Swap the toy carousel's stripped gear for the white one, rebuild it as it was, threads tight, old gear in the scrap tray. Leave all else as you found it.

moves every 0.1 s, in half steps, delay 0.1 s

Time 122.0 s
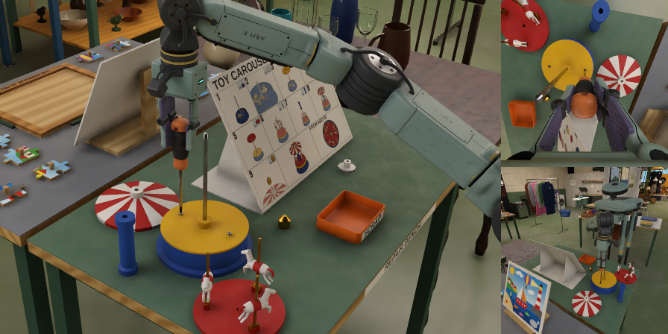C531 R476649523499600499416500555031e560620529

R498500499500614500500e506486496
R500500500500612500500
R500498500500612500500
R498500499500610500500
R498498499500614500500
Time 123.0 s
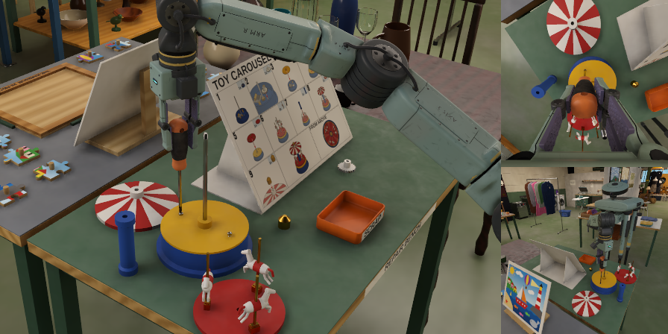C531 R475649523499600501591500541031e561616527

R501498503500614500500
R501500503500614500500
R501502503500604500500
R500506500500566500500
R500510500500522500500
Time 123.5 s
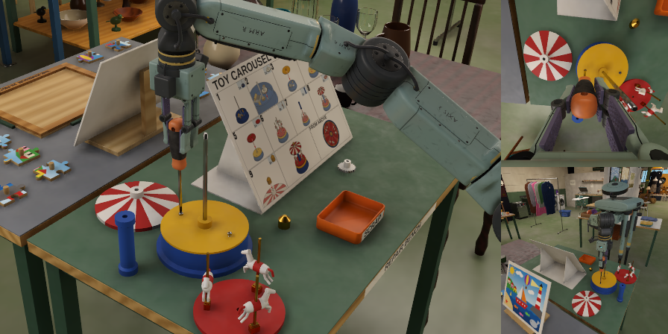C531 R475649524500600501583500445031e561614525

R500508500500504500500
hold
hold
R498506499500452500500
R498506499500404500500
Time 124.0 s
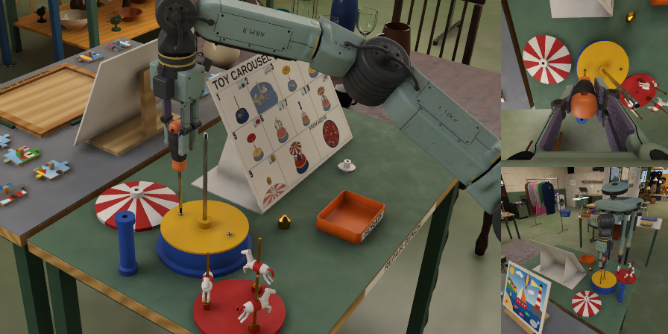C531 R475649523500600501583500444031e561614525

R498506499498386499500
R500506500498386499500
R500506500500386500500
R500506500500384500500
R500506500500384500500
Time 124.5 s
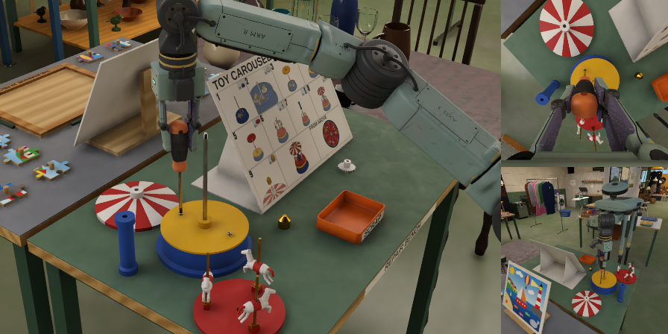C531 R475649523499600501589500545031e561616527

R500506500500386500500
R500506500500386500500
R500506500500384500500
R499506502500386500500
R501506503498386499500
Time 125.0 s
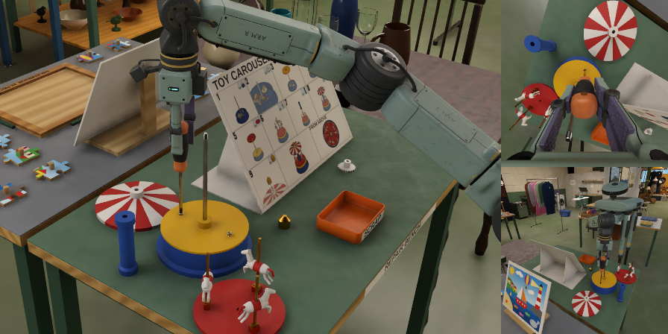C531 R475649523499600501503499600031e561618529

R501506503498386499500
R501506503500384500500
R501506503500384500500
R499506502498386499500
R499506502498386499500
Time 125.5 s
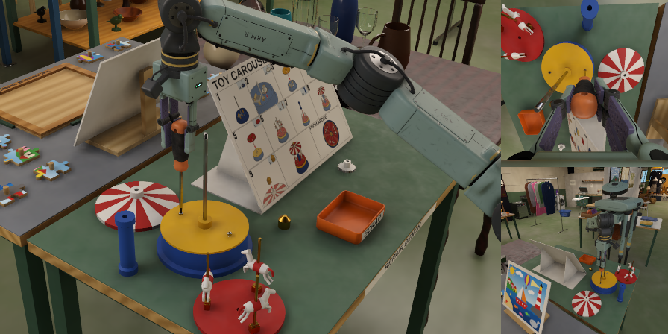C531 R476649523499600500414500552031e560620530

R499506502500384500500
R499506502500384500500
R498506504498382499500
R498506504498386499500
R497504501500394500500
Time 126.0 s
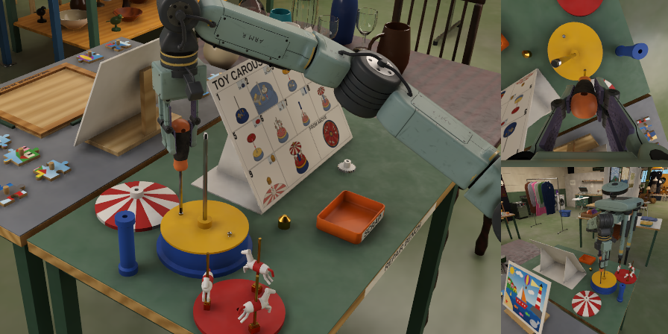C531 R476649524500600499414500449031e559622529

R498498499500432500500
R500494500500482500500
R500492500500542500500
R501494498500588500500
R501498498500608500500
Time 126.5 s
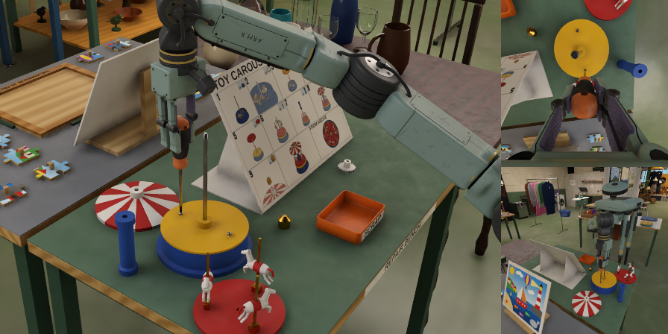C531 R475648524501600499423500436031e558622528

R500500500500612500500
R500500500500614500500
R501500498500614500500
R501500498500614500500
R501498498500612500500
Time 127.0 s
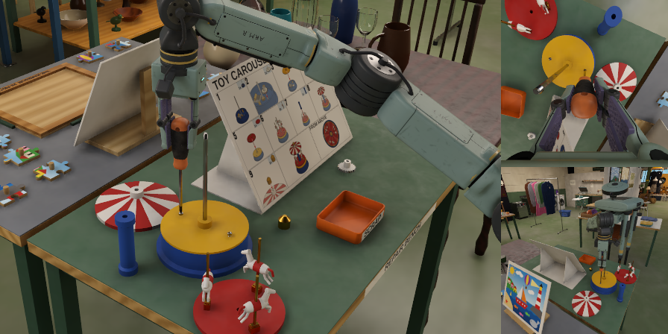C531 R476648523500600499407500537031e559621529

R499498497500610500500
R498500499500612500500e506486496
R498500499500614500500
R498498499502610501500
R498500499500612500500
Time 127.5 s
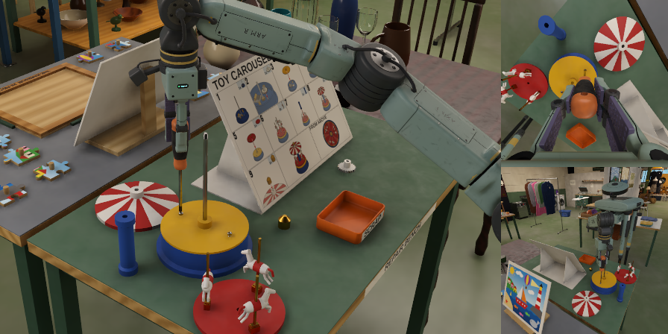C531 R475648523499600500487500599031e561618528

R498500499500612500500
R499500502500612500500
R499498502500614500500
R499500502500614500500
R498500499500614500500
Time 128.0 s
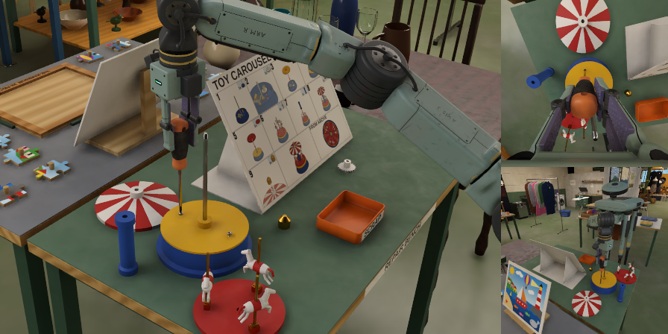C531 R475648523499600500580500560031e561616527

R499500502501614498500
R501498503501610498500
R501498503502612501500
R502500501502606501500
R500506500500566500500
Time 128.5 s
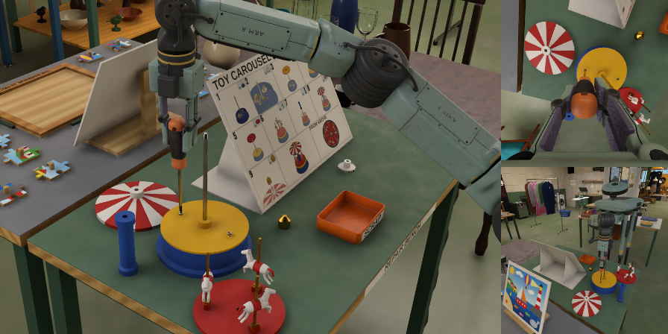C531 R475648524500600501591500458031e561615525

R500512500498516499500
R500510500500456500500
R498508499500410500500
R498506499500390500500
R498506499500386500500
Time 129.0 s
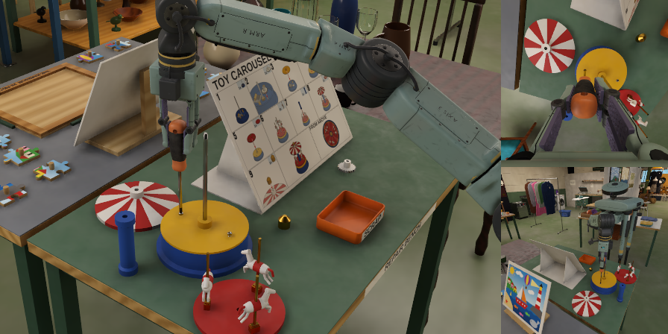C531 R475649523500600501598500483031e561615526

R500506500500386500500
R500506500498384499500
R500506500500384500500
R500506500500384500500
R500506500500384500500
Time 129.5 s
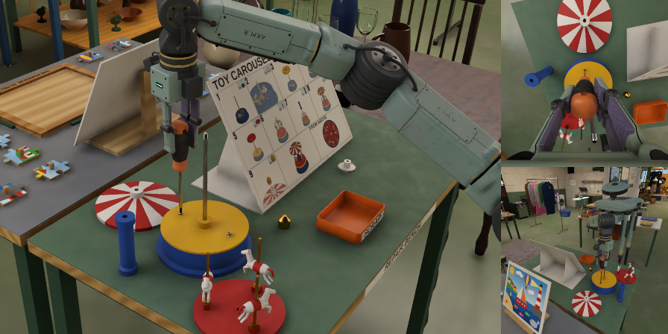C531 R475649523499600501563500578031e561617528

R499506502498386499500
R499506502498386499500
R502506501500386500500
R502506501499386502500
R501506503498384499500
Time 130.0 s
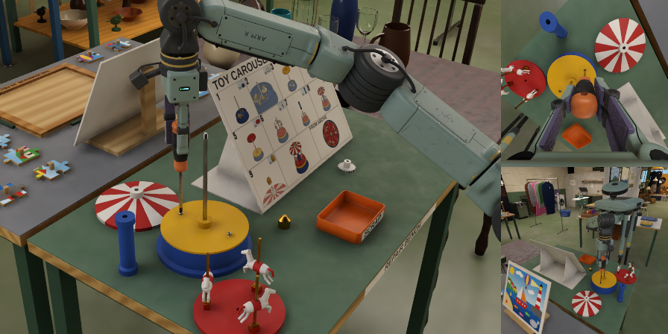C531 R476649523499600500462499593031e561619529

R498506504498384499500
R499506502498386499500
R499506502498386499500
R499506502498384499500
R499506502498386499500
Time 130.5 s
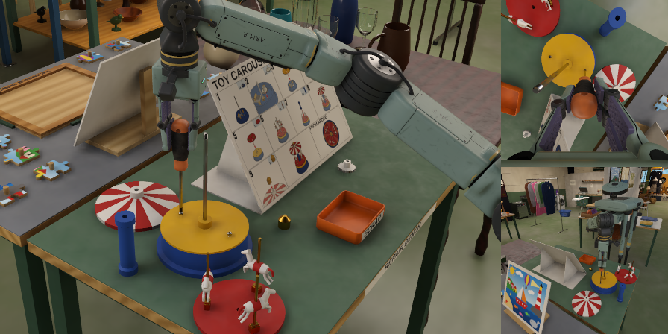C531 R476649523500600499401500511031e560621530

R499506502498384499500
R499506502498386499500
R499504502498392499500
R499498502500432500500
R500494500500476500500
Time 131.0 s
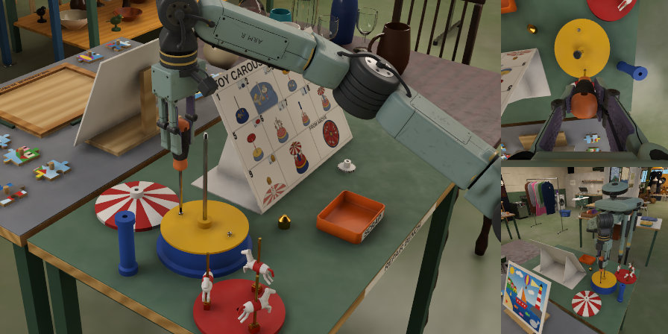C531 R475649524501600499440500420031e559622529

R500492500
R500494500500498500500
hold
hold
R500500500500548500500
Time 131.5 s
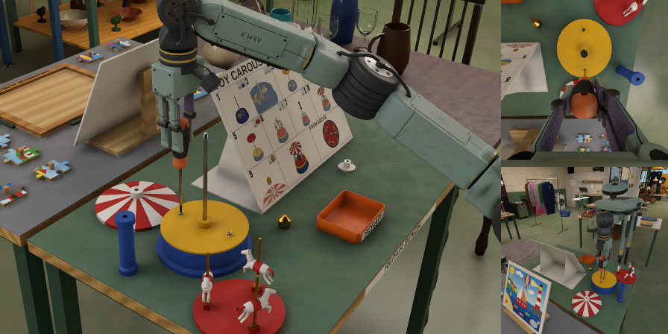C531 R475648524501600499442500419031e558622528

R501500498500596500500
R501500498500612500500
R501500498500614500500
R501500498500614500500
R501498498500612500500
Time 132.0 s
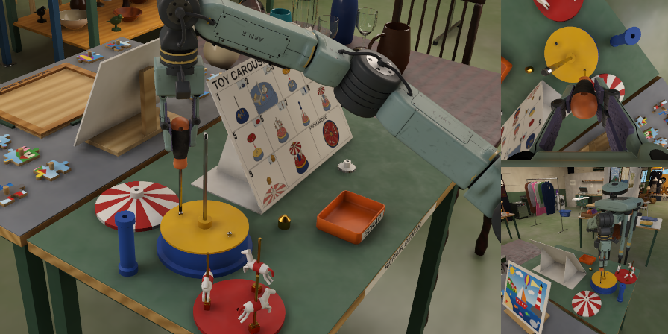C531 R476648523500600499400500495031e559621529

R501498498500612500500
R499500497500612500500
R498500499500612500500
R498500499500612500500
R498500499500612500500
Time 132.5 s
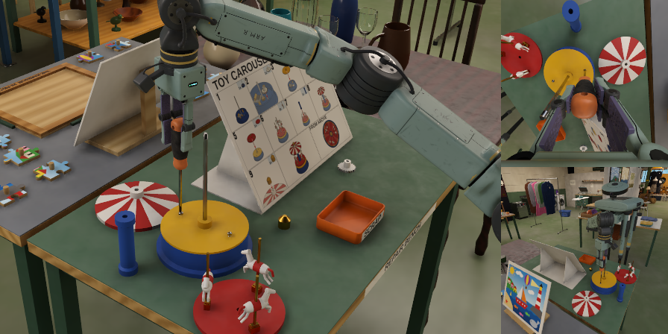C531 R475648523499600499447500585031e560620529

R498498499500612500500
R498498499500614500500e505486493
R500500500500612500500
R500500500500610500500
R499500502500614500500
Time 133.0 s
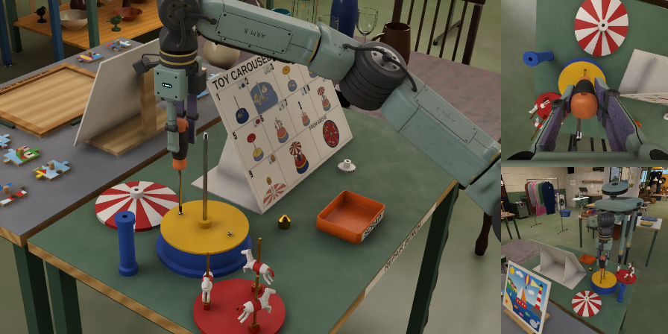C531 R475648523499600500548500588031e561617528

R497498501500614500500
R499498502501614498500
R499500502501614498500
R499500502502614501500
R502498501502614501500
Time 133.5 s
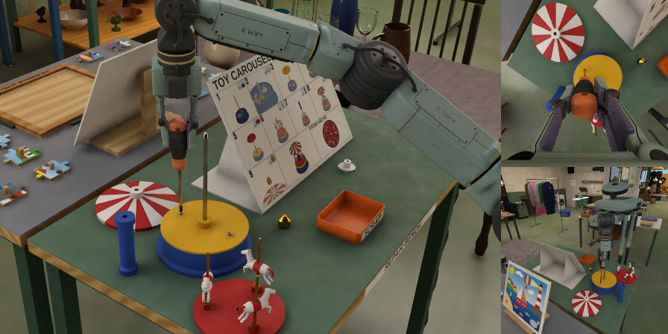C531 R475648523500600501600500499031e560616526

R502500501500606500500
R500506500500564500500
R500512500500516500500
R500508500500456500500
R500506500500410500500
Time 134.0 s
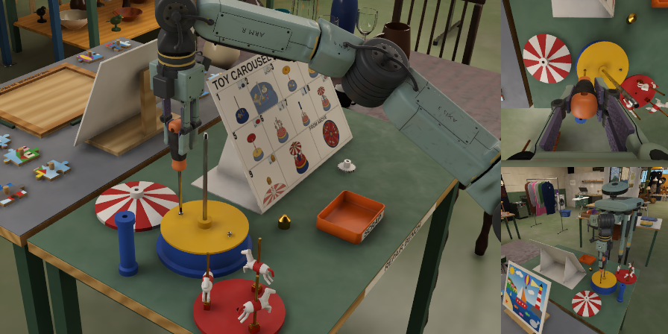C531 R475649523500600501585500447031e561615526

R498506499498388499500
R498506499498386499500
R500506500500386500500
R500506500500384500500
R500506500500386500500
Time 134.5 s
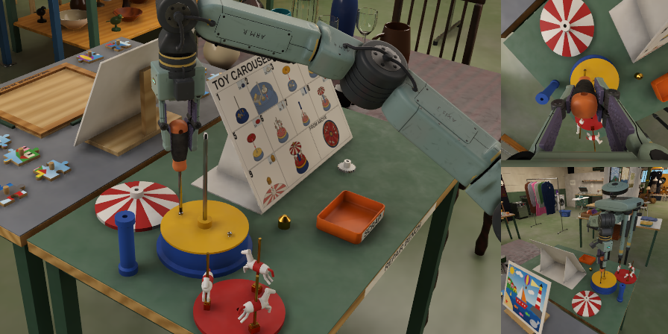C531 R475649523499600501589500545031e561616527

R500506500500386500500
R500506500500386500500
R499506502498386499500
R499506502498384499500
R502506501500384500500
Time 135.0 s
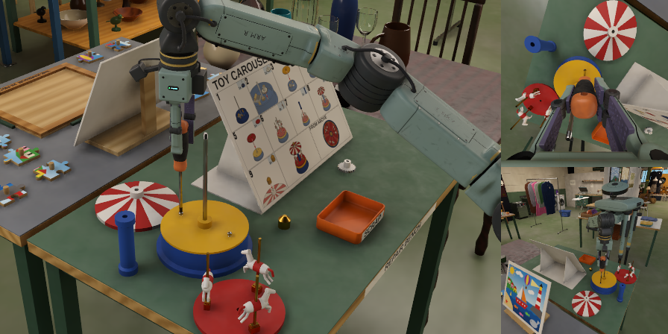C531 R475649523499600500503500600031e560618529

R502506501499386502500
R501506503498384499500
R499506502498384499500
R499506502500384500500
R499506502498384499500
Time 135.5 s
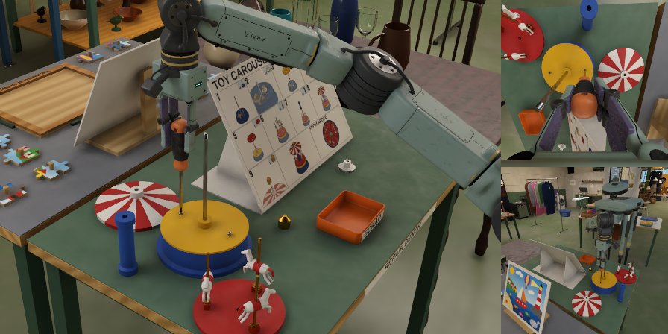C531 R476649523499600500414500551031e560620530

R498506504498384499500
R499506502498384499500
R499506502498384499500
R499506502500386500500
R499504502498390499500
